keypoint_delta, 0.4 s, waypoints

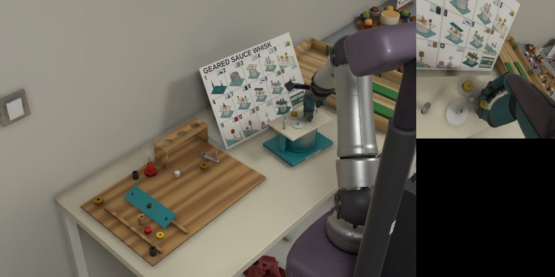R 329 1116 1547, -1 100 -1, 5 1 100, 12, tips 15 32 124, 24 57 126, 6 61 125, -10 43 56, -22 42 51. Base. Camera 1248, -1 62 79, 100 1 0

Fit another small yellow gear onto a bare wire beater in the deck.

R500500501499500495500500503t500497500i500502500m500502500r500500500l500500500 B500500500
